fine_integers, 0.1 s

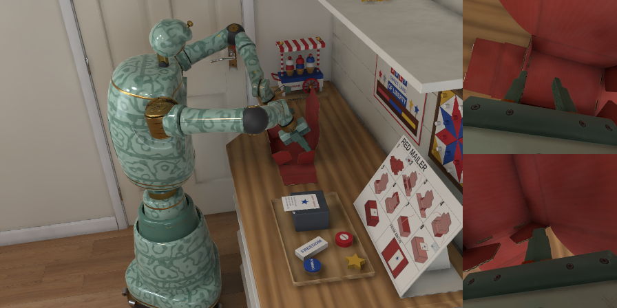R 599 -95 76, 53 1 -85, 85 -4 53, 0. L 552 89 86, 50 0 -87, -2 -100 -1, 45. Base. Camera 267 -1675 1072, 2 85 -53, 99 -7 -8
59860,-9482,7648,19470,18815,5717,0,55236,8857,8554,-30333,305,-8127,4520,0,0,0

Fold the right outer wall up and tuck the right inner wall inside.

60033,-9523,6909,19527,18876,5610,0,53386,12345,6978,-29357,256,-11120,3620,3,1,-3
